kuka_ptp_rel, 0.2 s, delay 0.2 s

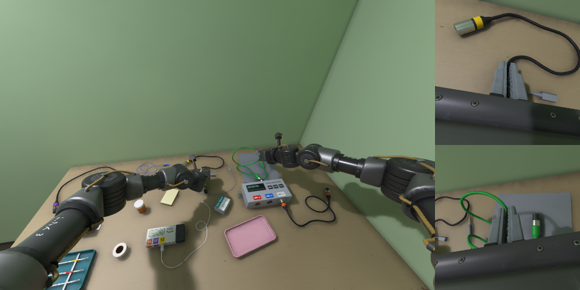R joints 73 42 -96 84 -14 -21 -81, 740 -248 116, 77 31 -56, 30 -95 -10, 5. L joints 65 10 -97 69 -22 -58 -62, 714 68 19, 79 4 -61, 5 -100 0, 5. Torso joints 779. Base. Camera 136 -4 666, 78 -4 -63, -5 -100 0

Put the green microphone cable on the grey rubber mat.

R: PTP_REL {A1 -0.45, A2 -3.55, A3 1.52, A4 -6.49, A5 -1.56, A6 -3.43, A7 3.84}
R: GRIP(0.2)
L: PTP_REL {A1 0.00, A2 -0.01, A3 -0.01, A4 -0.05, A5 0.01, A6 0.04, A7 -0.01}
L: GRIP(0.0)
